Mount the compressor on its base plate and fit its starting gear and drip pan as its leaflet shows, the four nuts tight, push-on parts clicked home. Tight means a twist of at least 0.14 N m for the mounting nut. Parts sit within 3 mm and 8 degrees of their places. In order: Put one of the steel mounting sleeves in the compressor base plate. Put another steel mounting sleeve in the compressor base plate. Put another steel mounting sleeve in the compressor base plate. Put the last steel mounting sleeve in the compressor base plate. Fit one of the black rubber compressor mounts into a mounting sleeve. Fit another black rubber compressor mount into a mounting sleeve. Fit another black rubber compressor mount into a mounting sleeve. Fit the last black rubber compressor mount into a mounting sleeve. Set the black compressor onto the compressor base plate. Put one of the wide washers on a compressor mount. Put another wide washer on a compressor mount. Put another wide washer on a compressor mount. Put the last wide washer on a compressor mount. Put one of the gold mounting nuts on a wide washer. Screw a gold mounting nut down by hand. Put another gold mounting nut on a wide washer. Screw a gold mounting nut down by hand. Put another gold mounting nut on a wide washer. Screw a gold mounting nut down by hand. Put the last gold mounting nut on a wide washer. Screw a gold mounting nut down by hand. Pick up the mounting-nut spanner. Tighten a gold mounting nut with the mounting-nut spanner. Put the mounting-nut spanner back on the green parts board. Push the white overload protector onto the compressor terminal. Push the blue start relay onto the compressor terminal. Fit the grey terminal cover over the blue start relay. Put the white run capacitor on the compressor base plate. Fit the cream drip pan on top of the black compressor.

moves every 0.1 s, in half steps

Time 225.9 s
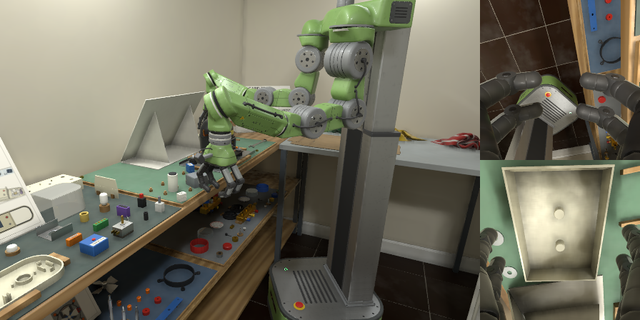C517 R465588676500600500582500443126t518426646i518574647m482574647r482426647e533543644 L488592466499600502423498564035t518526631i518475631m482474631r482525630e554545503

hold
hold
R502496499
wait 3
R500498500
hold
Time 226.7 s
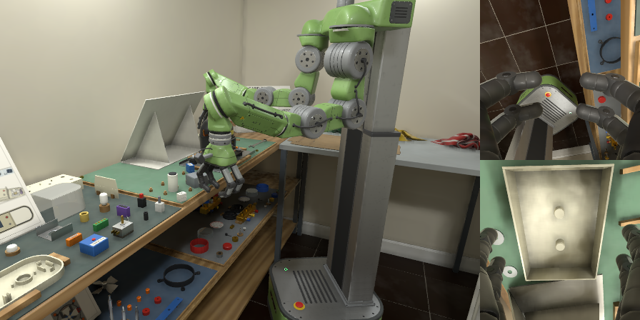C517 R465588676500600500582500443126t518426646i518574647m482574647r482426647e533543644 L488592466499600502423498564035t518526631i518475631m482474631r482525630e554545503

hold
hold
R504518500
R504538500501500502500
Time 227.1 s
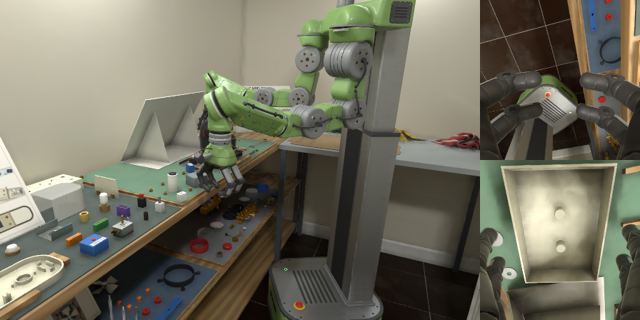C517 R465591676500600500582500443126t518426646i518574647m482574647r482426647e533543644 L488592466499600502423498564035t518526631i518475631m482474631r482525630e554545503

R504546500
R503540501
R503524501
hold
